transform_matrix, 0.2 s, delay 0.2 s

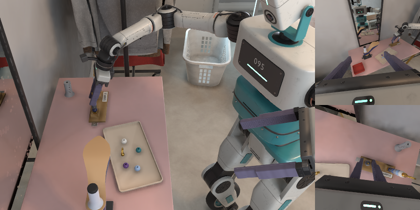R 593 -412 876, 35 -8 -94, -22 -98 0, 33. L 416 288 1227, 66 -57 -48, -63 -77 5, 128. Base. Camera 794 652 1774, -32 -68 -66, -91 41 1
right matrix: 0.913 -0.217 0.345 0.593 -0.204 -0.976 -0.075 -0.412 0.353 -0.002 -0.936 0.876; gripper: 0.033
left matrix: 0.399 -0.635 0.662 0.416 -0.274 -0.771 -0.574 0.288 0.875 0.048 -0.482 1.227; gripper: 0.128
base: 0.000 0.000 0.000

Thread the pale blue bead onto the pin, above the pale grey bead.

right matrix: 0.913 -0.217 0.346 0.593 -0.204 -0.976 -0.074 -0.412 0.354 -0.003 -0.935 0.915
